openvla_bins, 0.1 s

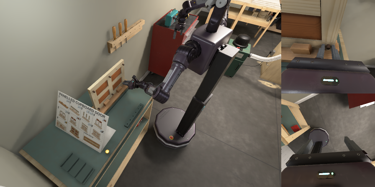R 374 -583 1460, -5 65 76, 70 -52 48, 110. L -149 -103 1363, -83 -16 54, 50 -64 58, 22. Base. Camera 1050, 5 -64 -76

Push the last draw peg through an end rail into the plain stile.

128 128 128 128 128 128 255 131 129 126 128 128 128 51 128 128 128
